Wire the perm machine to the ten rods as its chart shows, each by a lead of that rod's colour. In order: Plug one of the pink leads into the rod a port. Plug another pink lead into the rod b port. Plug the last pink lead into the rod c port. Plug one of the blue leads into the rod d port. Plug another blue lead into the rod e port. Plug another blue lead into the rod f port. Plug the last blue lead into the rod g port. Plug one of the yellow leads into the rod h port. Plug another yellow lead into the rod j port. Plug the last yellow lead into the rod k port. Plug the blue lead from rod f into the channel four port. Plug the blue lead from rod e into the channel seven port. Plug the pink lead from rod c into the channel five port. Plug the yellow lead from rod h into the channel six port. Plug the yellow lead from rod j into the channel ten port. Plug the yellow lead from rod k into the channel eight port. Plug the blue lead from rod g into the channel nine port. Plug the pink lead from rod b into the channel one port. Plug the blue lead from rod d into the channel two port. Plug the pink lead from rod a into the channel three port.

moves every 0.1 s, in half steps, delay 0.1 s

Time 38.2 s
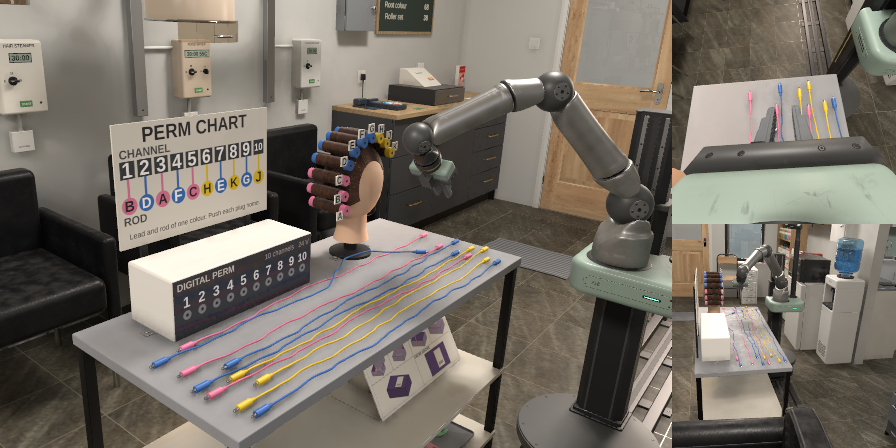C519 R581610650545572554577500436022e638540635

R495504497502500500500
hold
hold
R499518506
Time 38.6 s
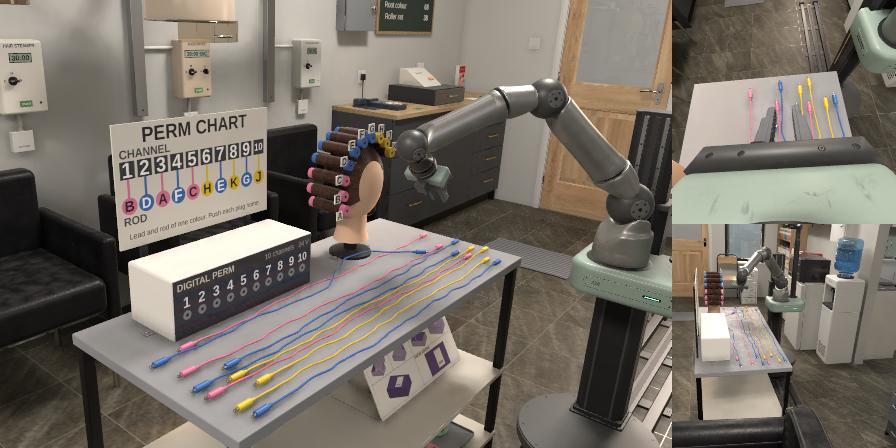C519 R580611649545571555577500436022e637540635

R498540513498498500500
R497566517500494500500
R496584521500494500500
R494594521500494500500
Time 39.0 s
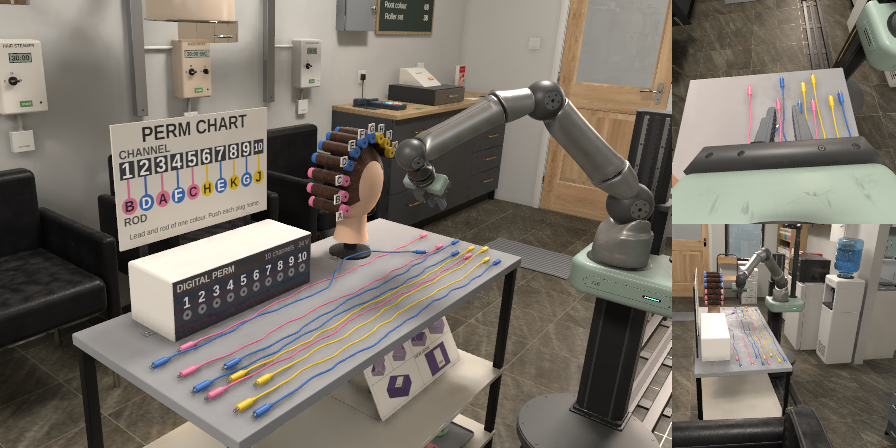C519 R579622652544571556579500438022e633544636

R494590521498494500500e474530513
R497568517e480524512
R498546513500496502500e487518506
R499524504e494508503
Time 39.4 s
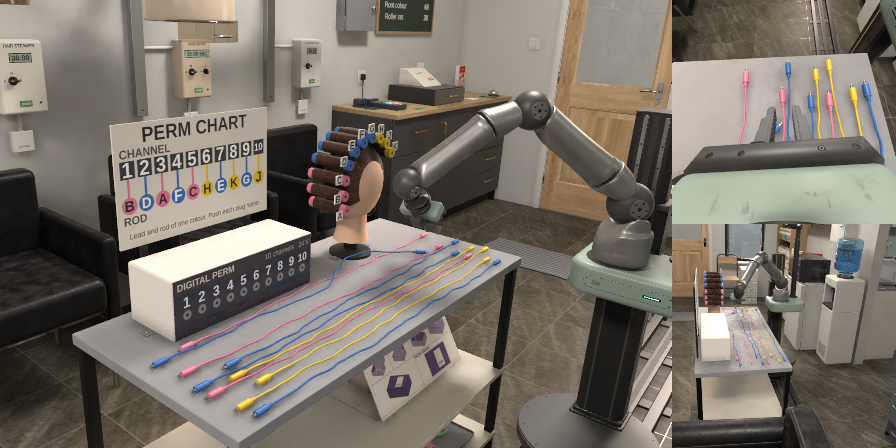C519 R578639656542571557580500441022e628550637

Re498502500
hold
hold
R513504516500500500478
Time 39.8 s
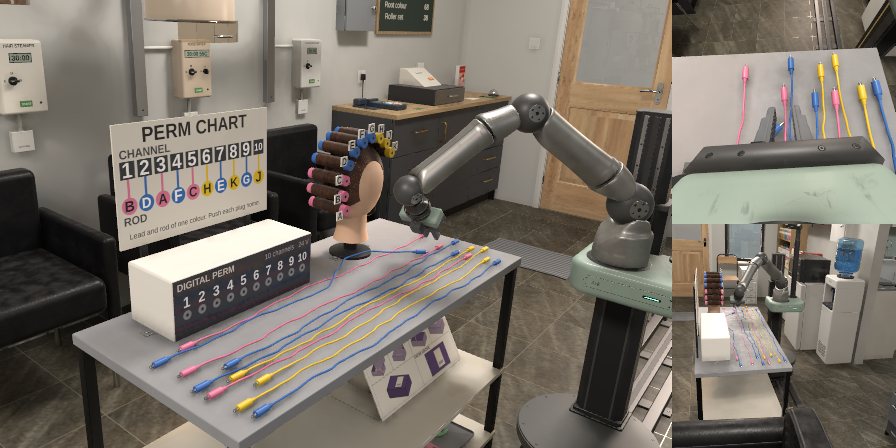C519 R578641656541571557581500442022e628550637

R527510536
R538516554
R546520563
R543520561
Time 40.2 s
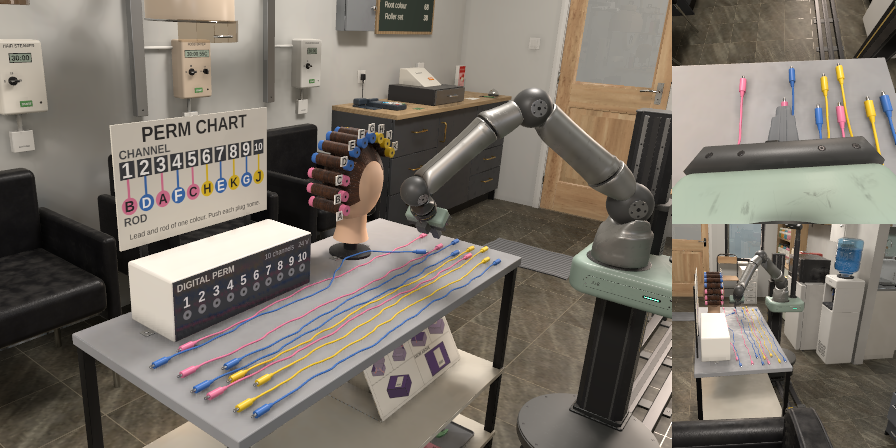C519 R586645667541571557581500442000e632546642

R538522552500500498500
R524524532
R511524516
R503524504
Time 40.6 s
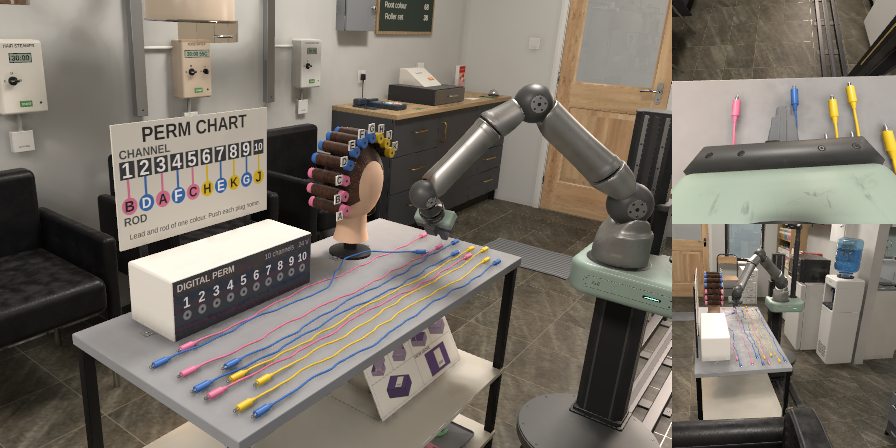C519 R592650675542571557581500442000e632546645

R500522500
R500512500
R500504500498500500520
hold
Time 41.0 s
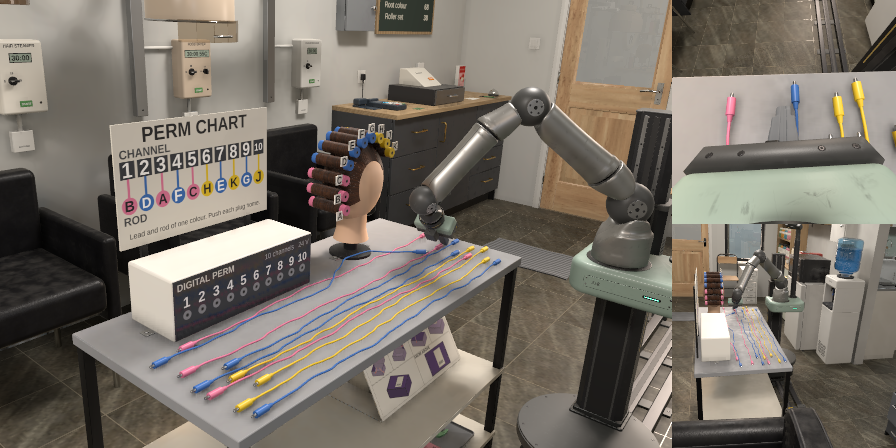C519 R592653675542571557581499442003e631547645

hold
hold
R500500498
R492500489
R484498480
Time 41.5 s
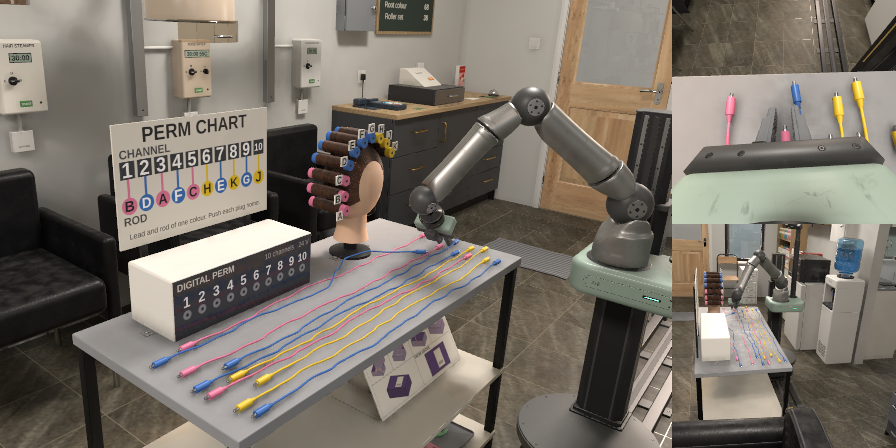C519 R592653675542571557581499442020e631547645

R481500475
R481500475
R484500476
R486500478e491510497
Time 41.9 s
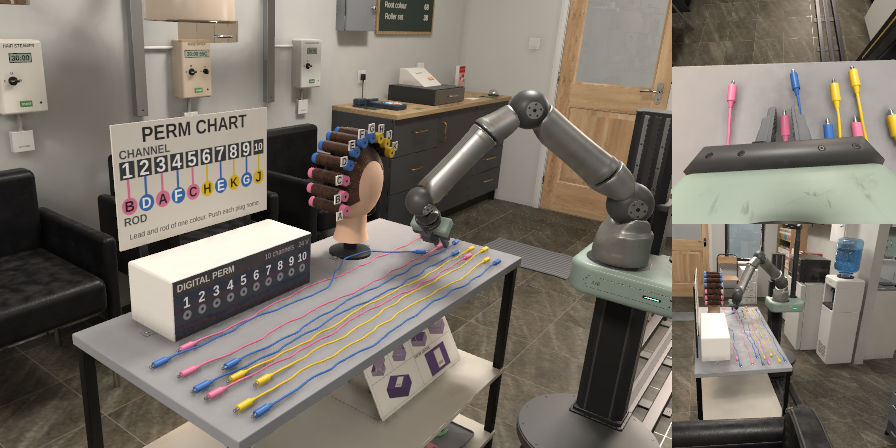C519 R587653669542571557581499442020e629550642

R492500487
hold
hold
R500500500500500500480
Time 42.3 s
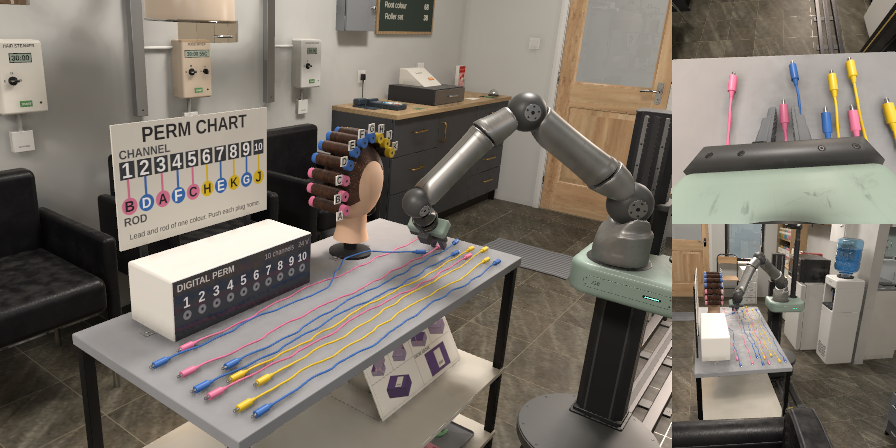C519 R586653667542571557581499442020e628550642

hold
hold
hold
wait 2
R498486500500494500500
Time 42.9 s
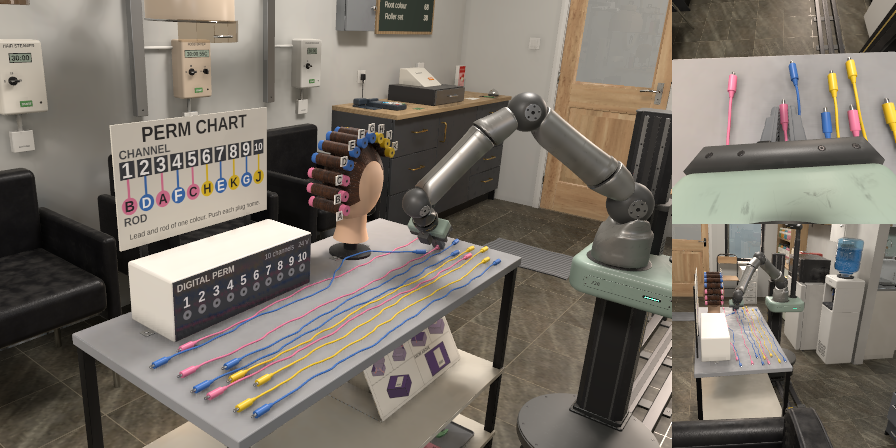C519 R586653667542571557581499442011e628550642

R498468498500486500500
R495452495500476500500
R490444490502470500500
R482444479502466500500
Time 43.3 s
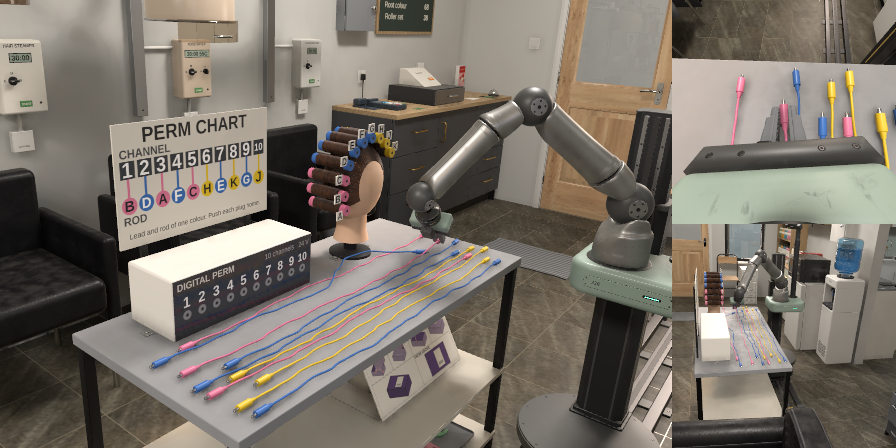C519 R585645666533571562588499453011e634543640

R472450468500464500500
R464460458500464500500
R458466448500464502500
R455472441500464502500
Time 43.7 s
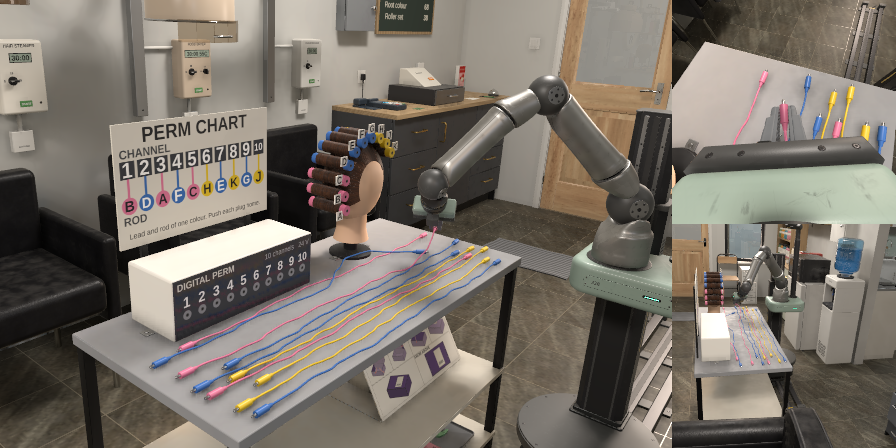C519 R578635659515571569598499479011e639538636

R453474439500464500500
R451476440500462500500e504498487
R453476439500462500500
R453476439500464500500
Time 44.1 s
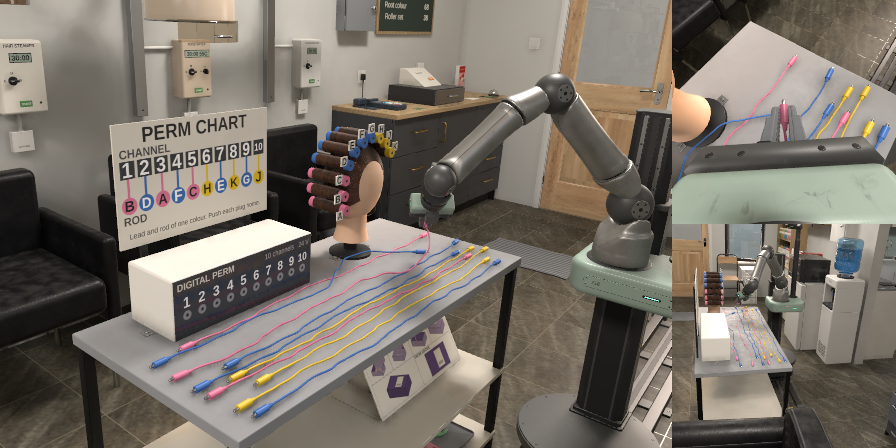C519 R568629645495571570600500507011e641537632

R450478438500464500500
R451476440500464500500
R452476437498464502500
R452476437498462502500
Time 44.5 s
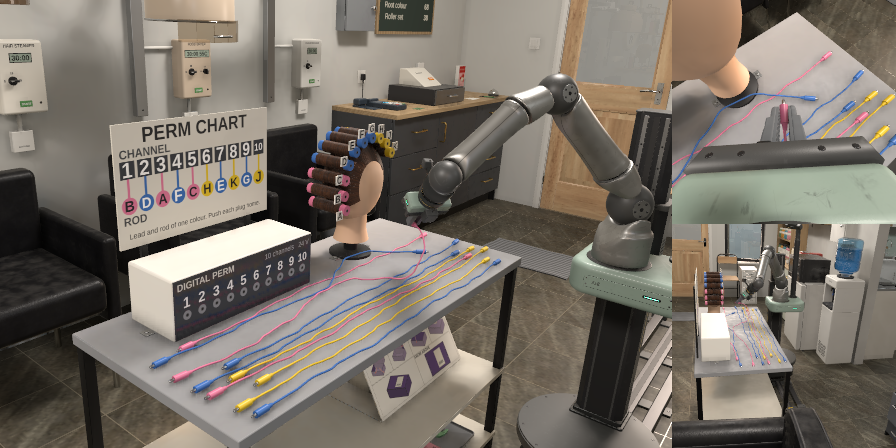C519 R557623631476571566594499534011e641537628

R452476437500462500500
R450476438500464500500
R453476439500464500500
R454478445500464502500e494504503
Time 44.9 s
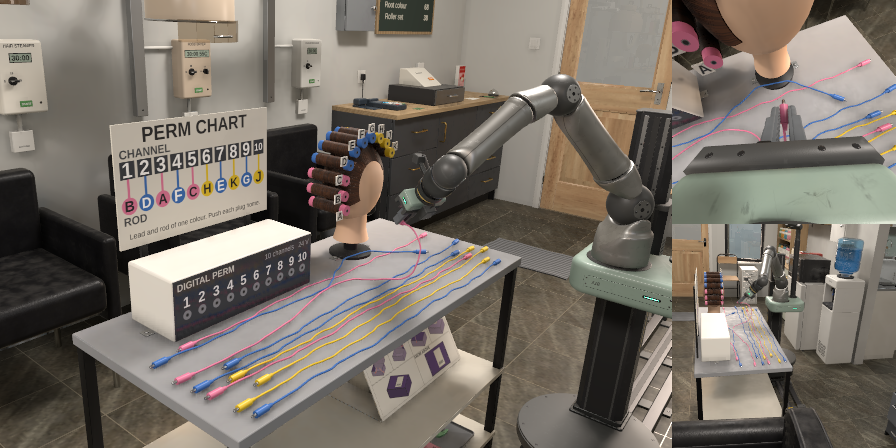C519 R546618617459571557581499559011e641538625

R457480453498468502500
R465488474498476500500
R476492490500482500500
R487496498
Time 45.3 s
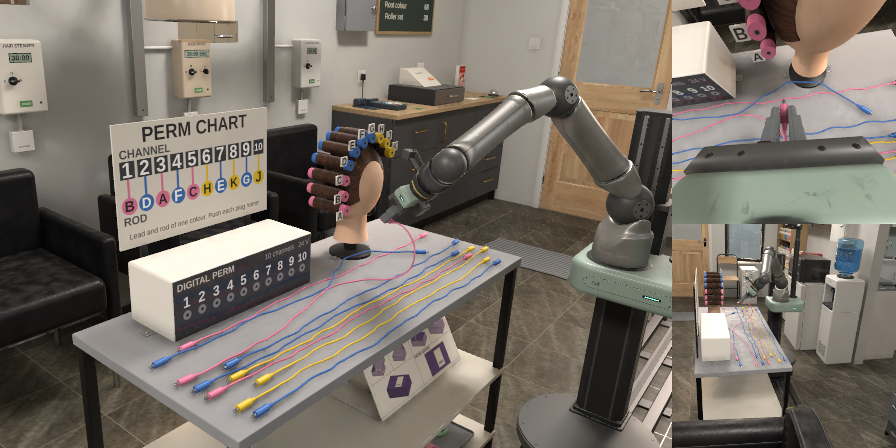C519 R538614609447571547566500575011e640539627

R496498499
hold
hold
R489502508
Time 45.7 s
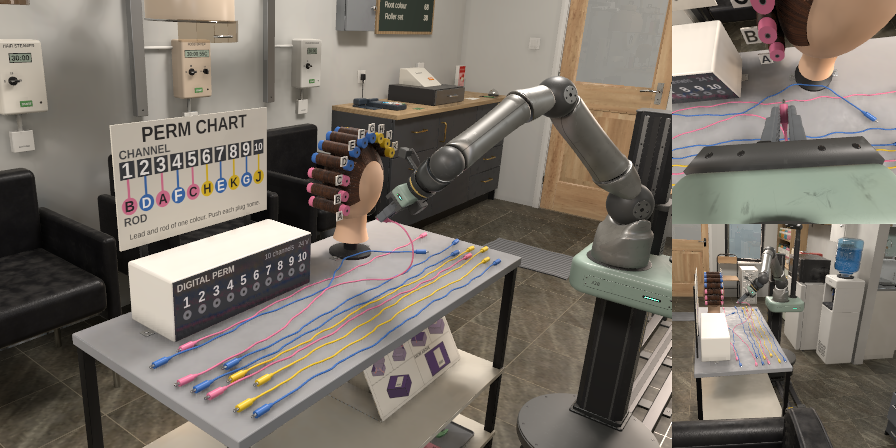C519 R537614609446571545564500577011e640539627

R477502518500498500500
R464502525
R460500527
R464502525500500502500
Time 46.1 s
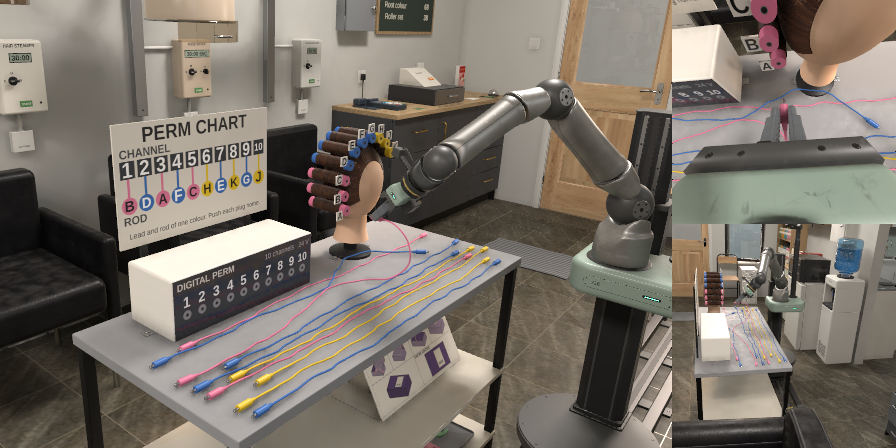C519 R531614613446571545564500577011e636542628

R473502519
R485500509
R496500503
hold
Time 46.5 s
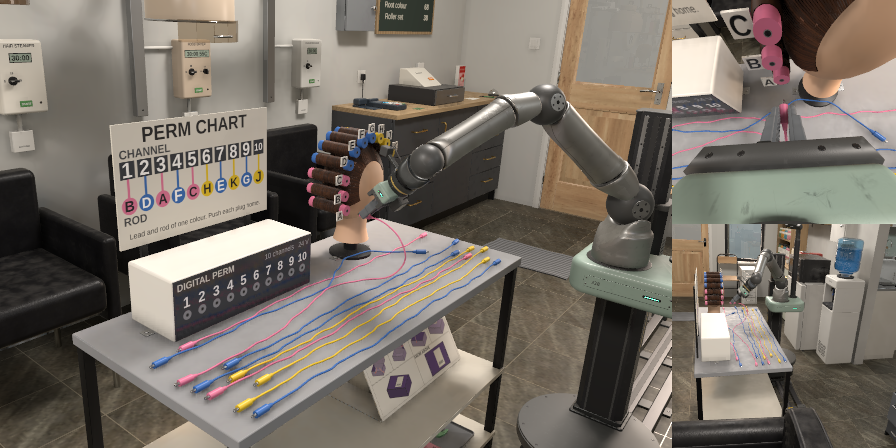C519 R526615616445571545564500577011e634544629

hold
R489500508
R477500518
R472500523
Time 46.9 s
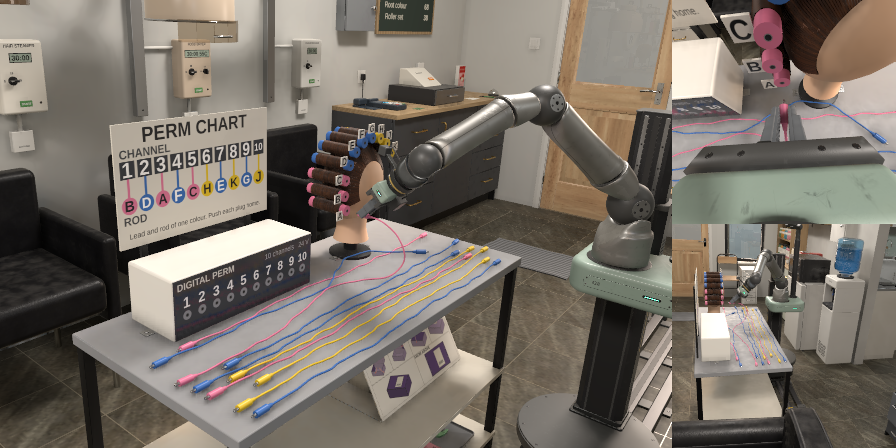C519 R524615618445571545564500577011e633545630

R475498521
R480500516
R486500513
R488500510
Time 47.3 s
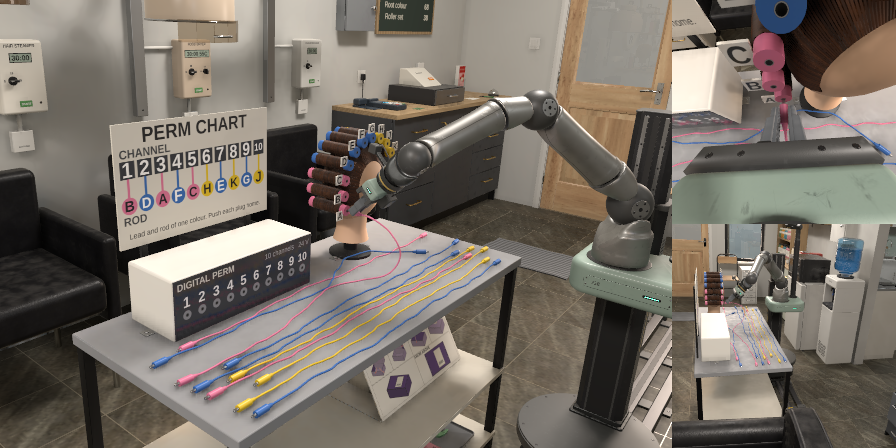C519 R519615622445571545564500577011e631548631

R486500511500500500500
R484500513
R482500515
R482500515
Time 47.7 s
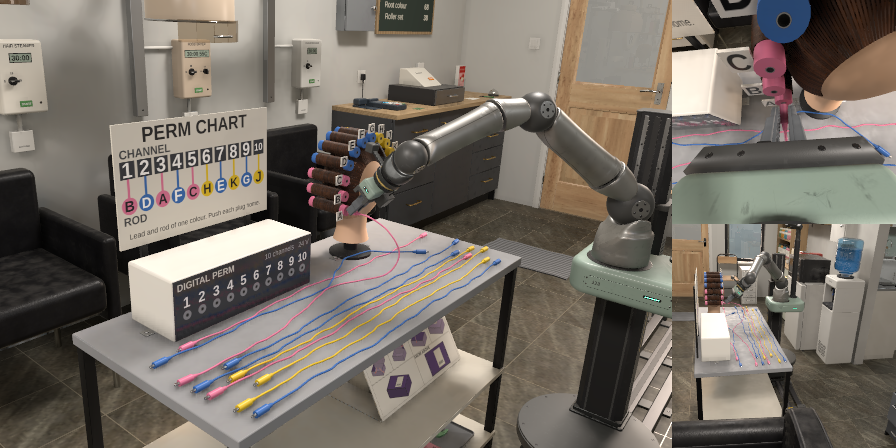C519 R518615623446572545564500577011e629549631

hold
hold
R496500503
R504500497
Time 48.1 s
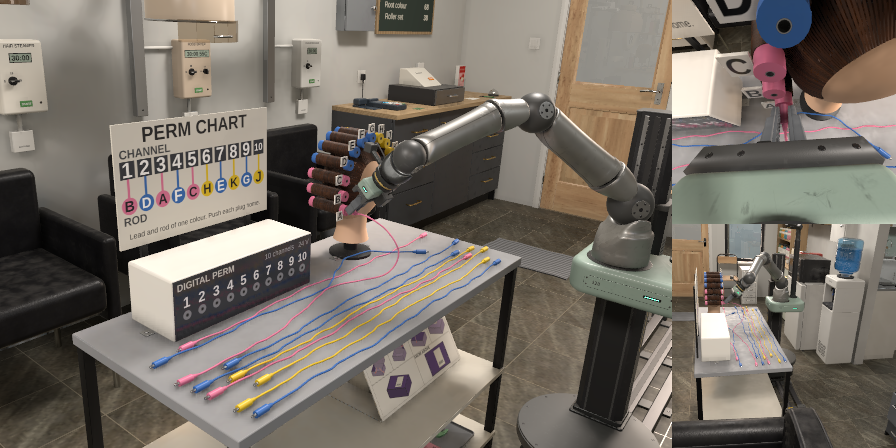C519 R518615623446571545564500577011e630549631

R504500497
hold
hold
R504500497500500498511
hold
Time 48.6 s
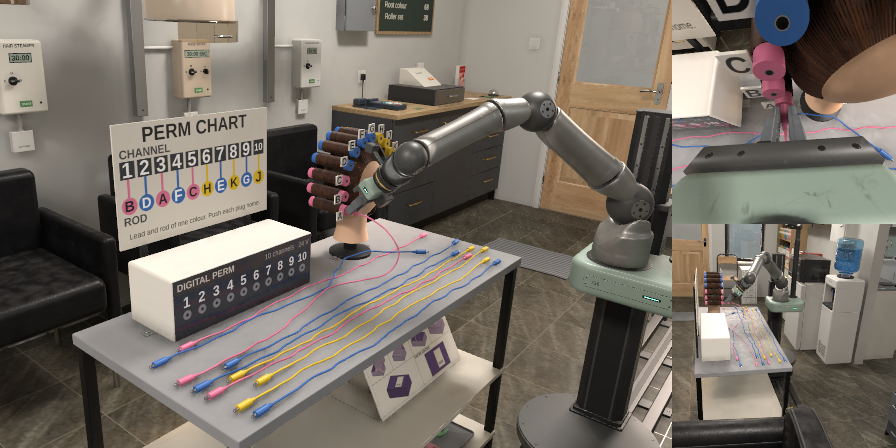C519 R518615623445571545564500577017e630548631

hold
hold
R507492495
R518478487
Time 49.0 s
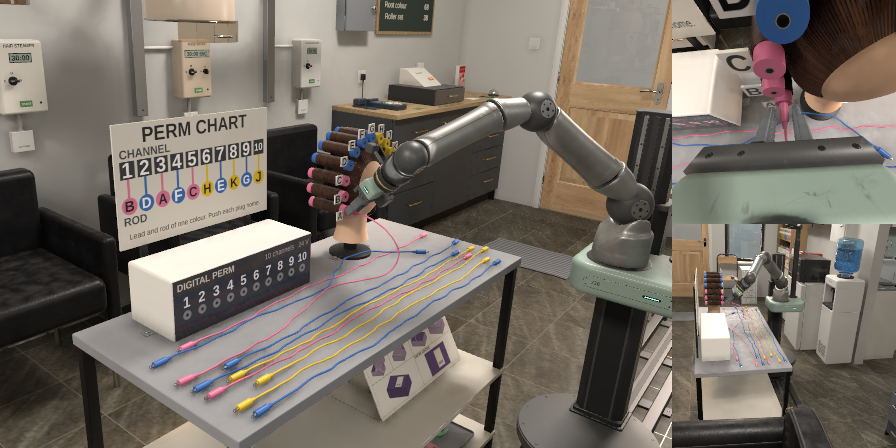C519 R518614623446571545564500577022e631548631

R531464480500506500500
R545458480498514498500e522474496
R551468491495522495500
R545484512495532493500
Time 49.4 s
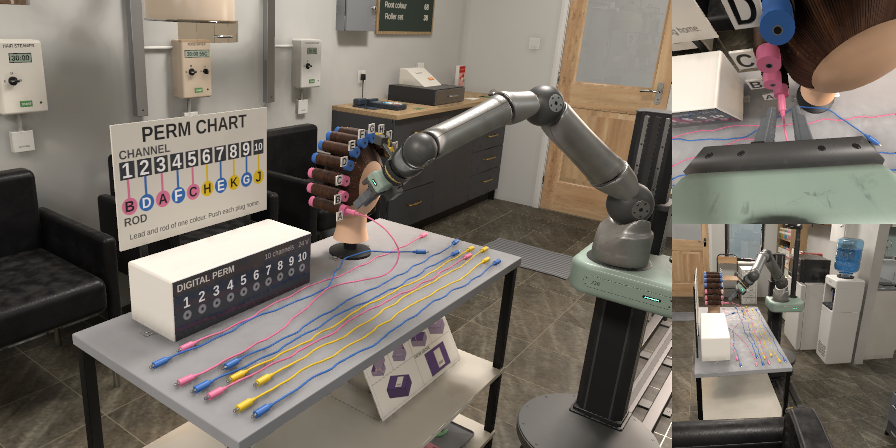C519 R526607619449572547569500573022e635542630

R538498520493536493500
R534504522493536495500
R535506524493538495507
R533514525493538493500
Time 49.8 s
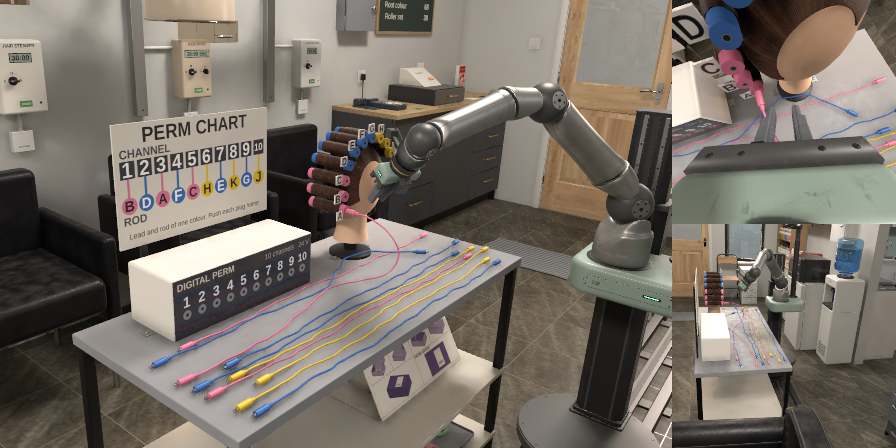C519 R535606623466577555585501552025e634543629

R529520525493536495500
R525524524491536497500
R525524524491536497500
R523526526491536495500
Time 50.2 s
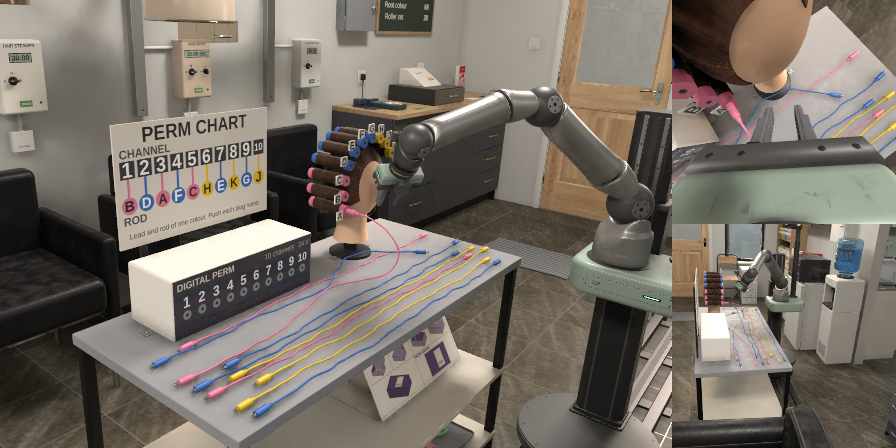C519 R541611628484581556597501526029e632546630

R523528524491536497500
R523528524492538499500
R525528524490538500500
R525528524490536500500
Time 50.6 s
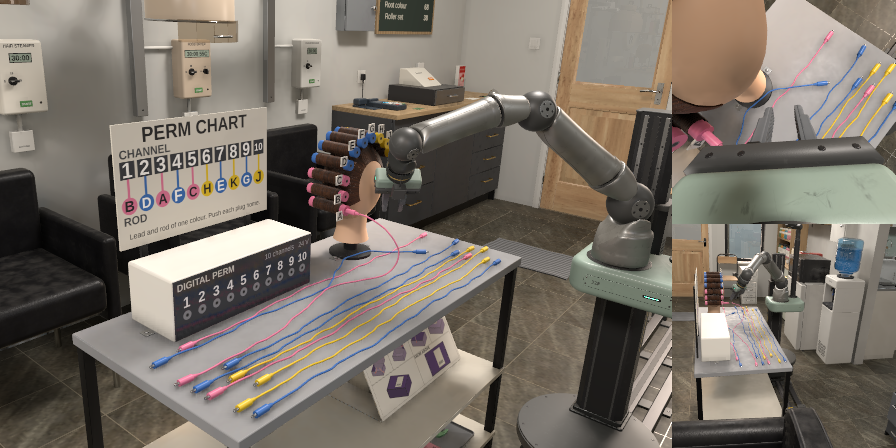C519 R547618634503585552600500494029e629549632

R525526524492536499500
R523528524492536501500
R523528524490536502500e497504529
R525526524490536504500e500502533
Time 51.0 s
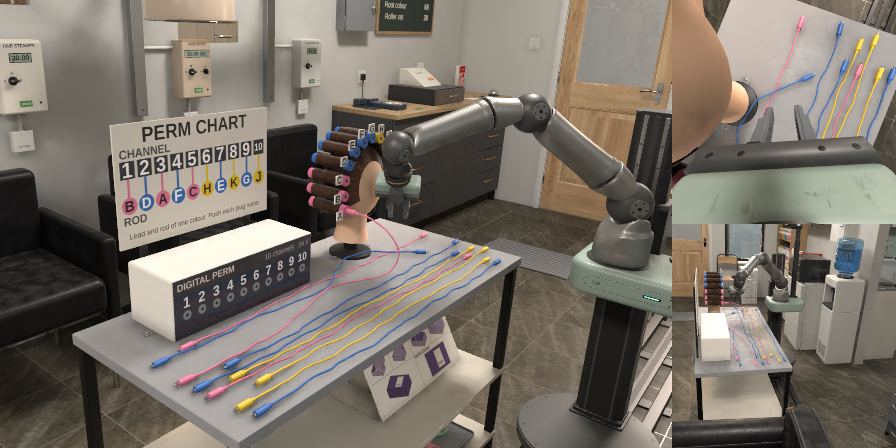C519 R552623639514588545595500470029e628550637

R524528522492536503500
R524528522492536503500
R522526522490536504500
R524526522491536506500
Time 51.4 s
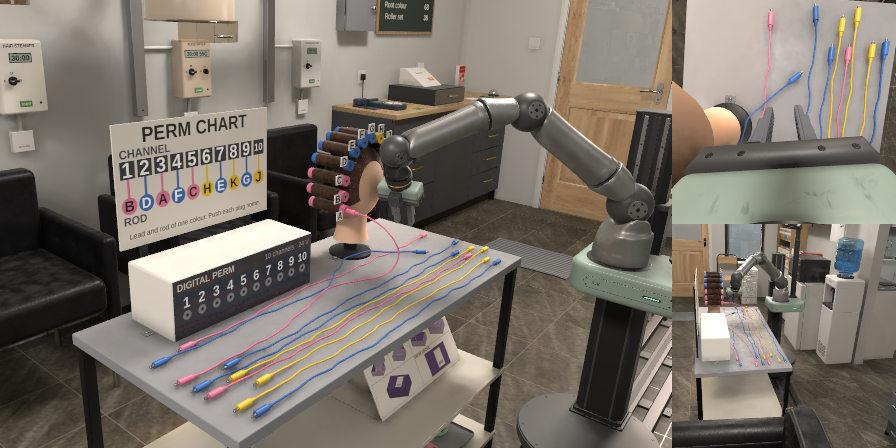C519 R557629644523591534583500445029e629550643

R524526522493536505500
R522526522495536505500
R522528522495536507500
R524528522493536507500
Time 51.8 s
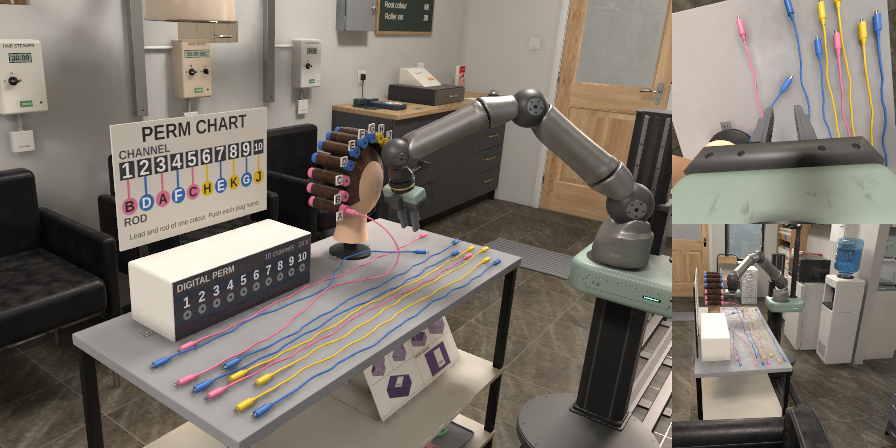C519 R562635649526594522565500424029e631548648

R522526521493534507500
R520524519495534507500
R517522515497528507500
R513516514499520504500
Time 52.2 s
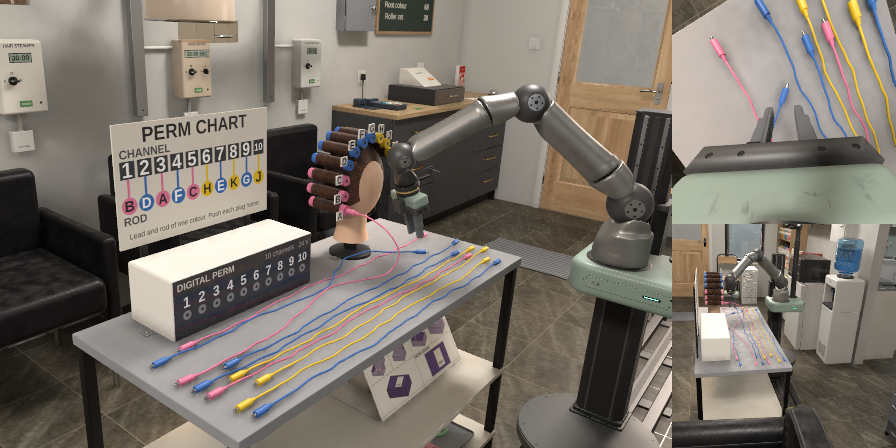C519 R567641654525596512543500410029e634545652

R509508506498512502500
hold
R500500502500502500500
hold
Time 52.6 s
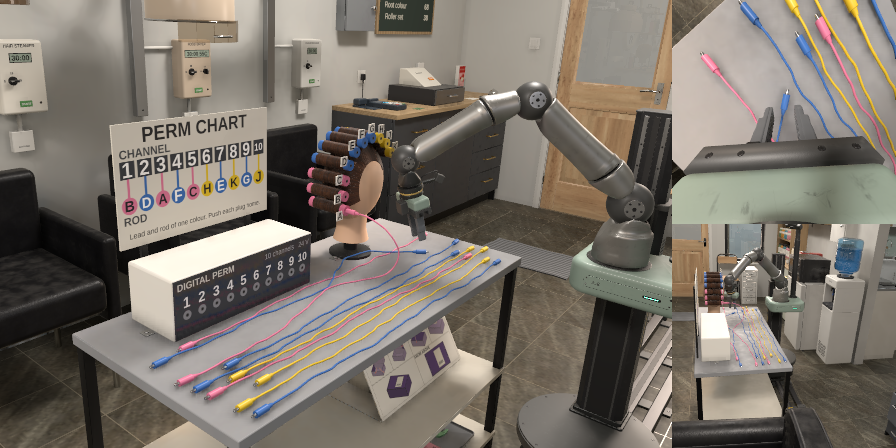C519 R568642655524597509536500407029e634544653

R500500500
R504508499
R511522502500502500500
R515532505
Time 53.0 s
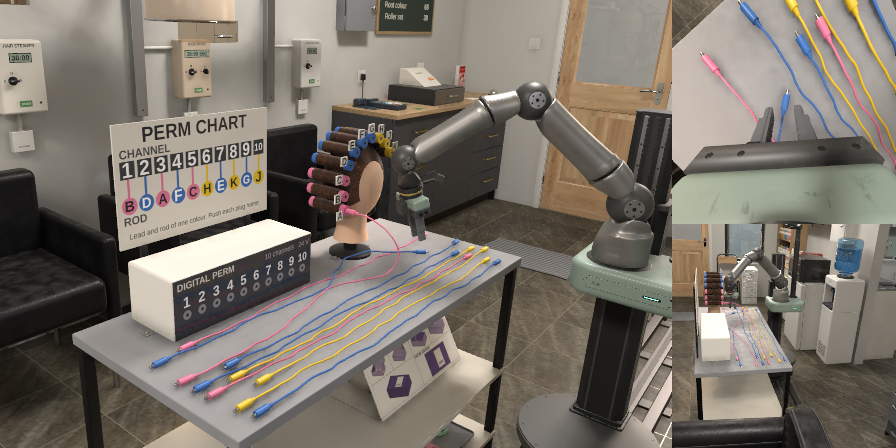C519 R569644655525596509535500406029e634545653

R513534506500502500500
R509530505
R507524503
R504518501
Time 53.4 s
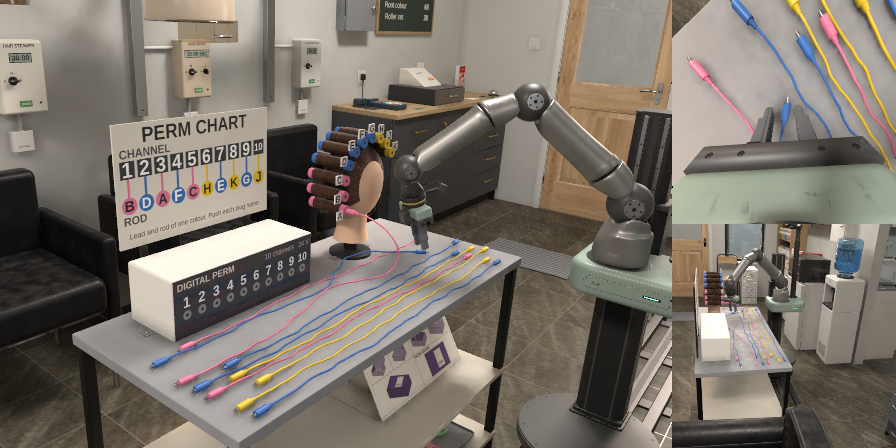C519 R572651656525596509534500406029e633546654

R502516500
R500512500
hold
R500502500
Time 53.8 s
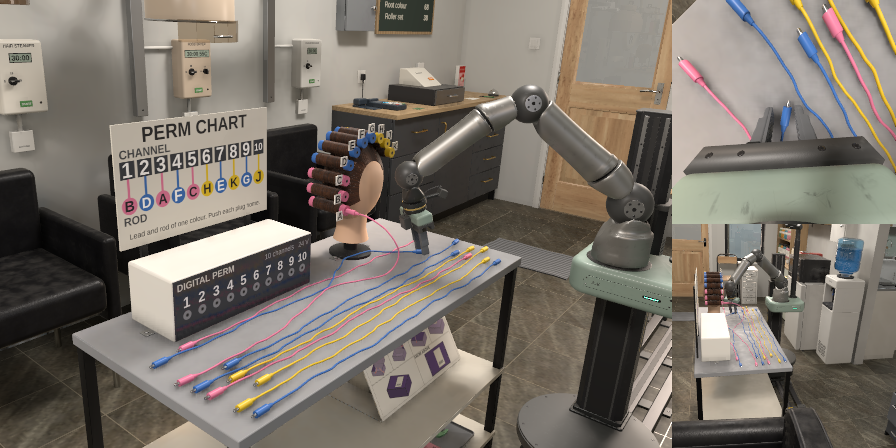C519 R572654656525596509534500406029e633547654

R500500498500500502471
hold
R500500500
hold
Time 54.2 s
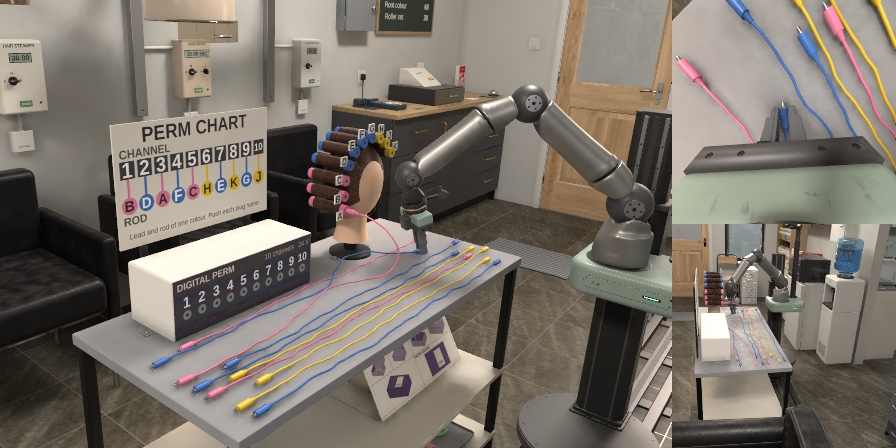C519 R572654656524597509534500406012e633546654

hold
hold
hold
R505482503500494500500e510490508
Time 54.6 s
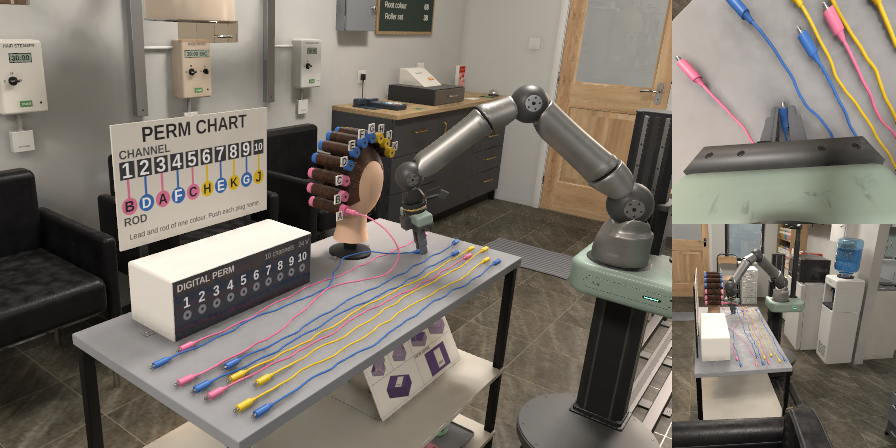C519 R572654656524597509534500406012e633547654

R508464509500488500500
R511460518500482500500
R512468520500478500500
R513480528500478498500
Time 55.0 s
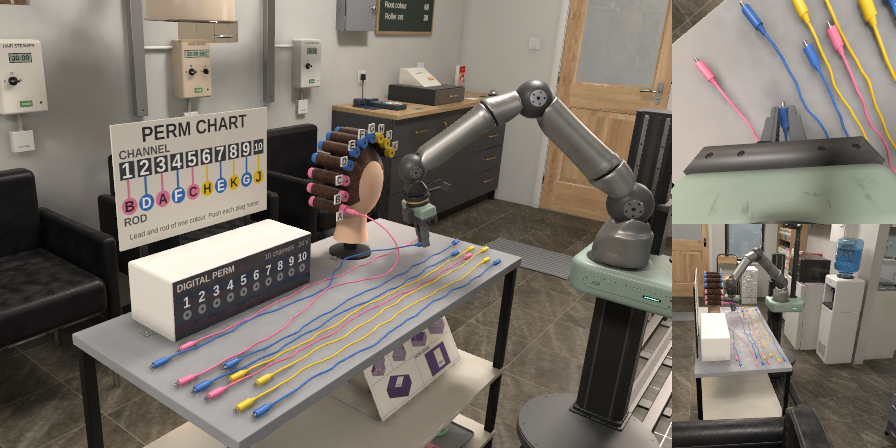C519 R574647659523597511544500410012e638542656

R513492530500478498500
R514502532500476500500
R514502534500476502500
R512502532500478500500
